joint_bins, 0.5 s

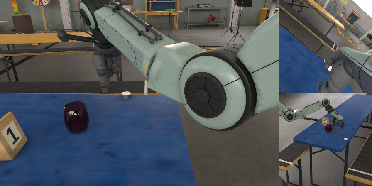R joints -38 42 68 -22 -81 35, 706 407 864, 0 0 -100, 100 0 0, 32, tips 19 20 149, 20 91 150, 8 52 89, -13 48 80. Torso joints 567. Camera 61 302 1116, 91 0 -41, -1 -100 -2

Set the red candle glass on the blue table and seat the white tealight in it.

155 154 61 138 176 117 68 129 130 128 128 128 128 128 128 127 127 128 127 128
